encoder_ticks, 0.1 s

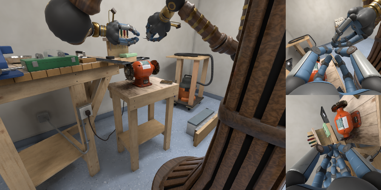R joints -37 -9 -14 136 -56 -92 -77, 514 -53 1136, 83 -26 -50, -1 88 -48, 0, tips 0 -9 179, 11 -1 180, 0 10 180, -11 1 180. L joints 54 40 -80 90 121 -85 40, 561 28 1143, -38 -92 -14, -81 25 54, 20, tips 0 20 179, 20 0 179, 0 -20 179, -19 0 179. Torso joints 530. Base. Camera -150 569 1123, 71 -59 -39, -64 -77 -1
1624,1948,1886,3596,1411,1001,1176,0,0,-9,179,11,-1,180,0,10,180,-11,1,180,2665,2506,1137,3071,3425,1079,2501,20,0,20,179,20,0,179,0,-20,179,-19,0,179,530,0,0,2048

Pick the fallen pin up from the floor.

1624,1948,1886,3596,1411,1001,1176,0,0,-4,176,2,0,175,0,1,176,-1,0,175,2657,2497,1134,3078,3415,1093,2505,20,0,19,179,19,0,179,0,-20,179,-19,0,179,530,0,0,2048
